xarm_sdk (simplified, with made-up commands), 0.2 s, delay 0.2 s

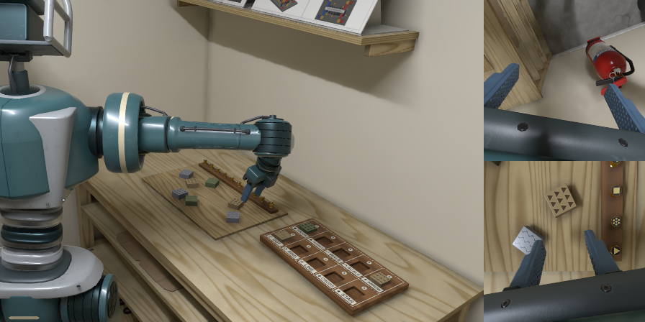R 345 -538 958, 28 27 -92, 68 -73 0, 51. L 316 156 1373, 0 0 -100, 0 100 0, 110. Base. Camera -1032 -379 1688, 91 -8 -41, -7 -100 5
right.set_servo_cartesian([344.5, -538.1, 957.6, -179.7, -22.7, 42.9])
right.set_gripper_position(392)
left.set_servo_cartesian([316.4, 156.1, 1372.7, -179.9, 0.0, -180.0])
left.set_gripper_position(850)
base.move(0.0, 0.0, 0.0)

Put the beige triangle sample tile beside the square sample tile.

right.set_servo_cartesian([388.6, -501.8, 943.6, -180.0, -24.0, 55.4])
left.set_servo_cartesian([316.5, 156.1, 1372.7, -179.9, 0.0, -180.0])
base.move(0.0, 0.1, 0.0)
